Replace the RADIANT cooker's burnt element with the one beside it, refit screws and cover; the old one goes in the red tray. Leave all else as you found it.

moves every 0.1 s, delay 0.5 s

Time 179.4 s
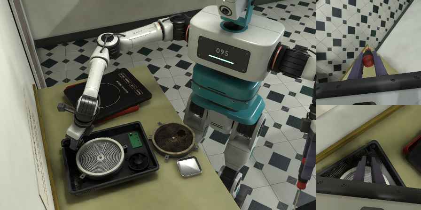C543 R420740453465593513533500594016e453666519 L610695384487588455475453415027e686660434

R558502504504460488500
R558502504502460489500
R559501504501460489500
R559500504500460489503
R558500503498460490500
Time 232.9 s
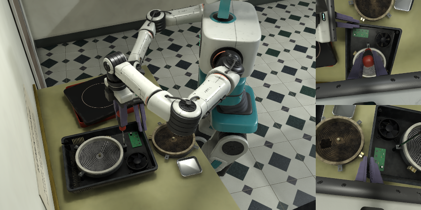C543 R487748479516587453405500468009e500673580 L468713457500600500535500406027e520654403

L500504499500511500500e501502499
hold
hold
L499499500500494500500
L500496500500485500500
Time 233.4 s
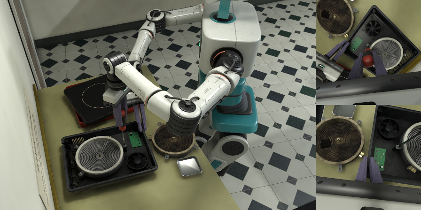C543 R487748479516587453405500468009e500673580 L468713457500600500452500412027e520654403

L500495500500469500500
L500497500500454500500
L500499500500447500500
L500500499500445500500e501496500
L500500499500445500500
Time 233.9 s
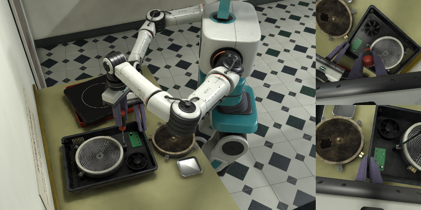C543 R487748479516587453405500468009e500673580 L468712457500600500460500408027e520654403

L500499500500445500500
L501500500500445500500
L500500500500445500500
L500500500500445500500e501496500
L500500500500445500500
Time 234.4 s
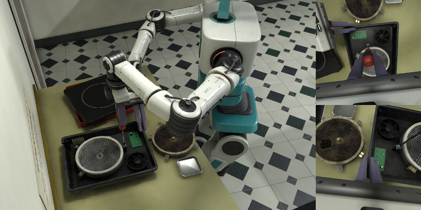C543 R487748479516587453405500468009e500673580 L468712457500600500553500415027e520653403

L500500500500445500500
L501500500500445500500
L500499500500445500500
L500500500500445500500e501496500
L500500500500445500500
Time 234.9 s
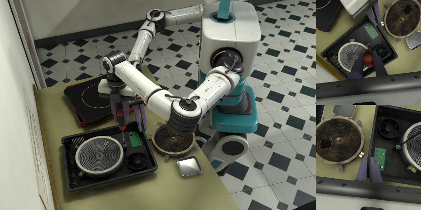C543 R487748479516587453405500468009e500673580 L468712457500600500600500503027e520652403

L500499500500445500500
L500500500500445500500
L500500500500445500500
L500500501499445500500e500495501
L500500500499445500500
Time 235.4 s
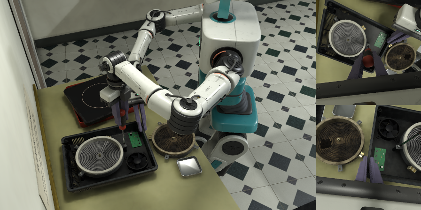C543 R487748479516587453405500468009e500673580 L469712457500600500547499588027e521651403

L500500500500445500500
L500501500500449500500
L500501500500469500500
L500500500500489500500
hold
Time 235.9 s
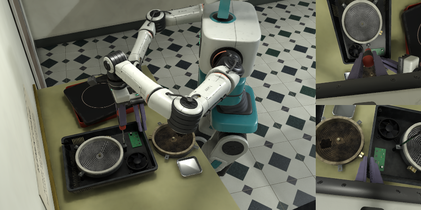C543 R487748479516587453405500468009e500673580 L468712457500600500448500585027e521650404

hold
L500503500
L500507500500501500500
L500505500500506500500
L500504500500514500500
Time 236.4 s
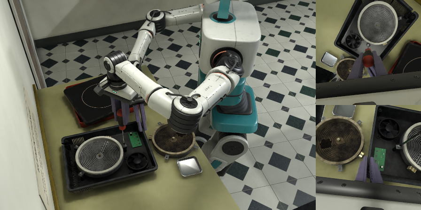C543 R487748479516587453405500468009e500673580 L469712457500600500413500550027e521651403

L500504500500531500500e500500500
L500504499500547500500e502498499
L500504499500555500500
L500504499500556500500
L500504499500556500500
